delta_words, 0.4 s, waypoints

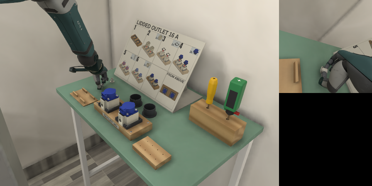R -168 602 989, 9 100 -1, 21 -1 98, 2, tips 18 33 107, 18 57 108, 7 43 71. Base. Camera 608, 0 54 84, 100 -1 0

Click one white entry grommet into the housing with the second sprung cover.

R left 3 down 1 away 1 tipaway 5 cw 20 tipleft 14 close 1t500501500i500499499m500500500 B500500500
